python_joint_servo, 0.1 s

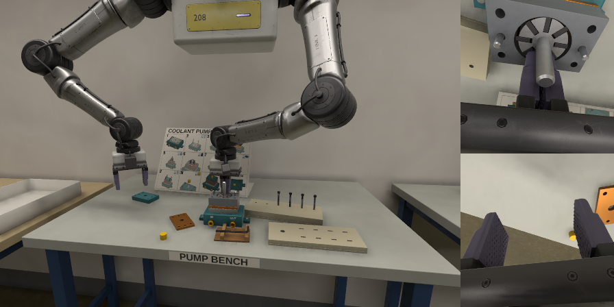R joints 18 62 -98 118 12 -56 52, 119 -301 990, 0 0 -100, -57 82 0, 72. L joints 32 9 -126 102 21 -77 -59, 62 -2 961, 0 0 -100, -3 -100 0, 3. Torso joints 707. Base. Camera 817 111 1240, -97 -13 -21, -13 99 -1
right.servo_j([0.311, 1.086, -1.716, 2.063, 0.216, -0.971, 0.909])
right.gripper.move(0.072)
left.servo_j([0.551, 0.151, -2.191, 1.776, 0.367, -1.338, -1.027])
left.gripper.move(0.003)
torso.move(0.707)
base.move(0.000, 0.000, 0.000)

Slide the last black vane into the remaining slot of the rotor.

left.servo_j([0.552, 0.151, -2.191, 1.777, 0.367, -1.339, -1.027])
left.gripper.move(0.015)
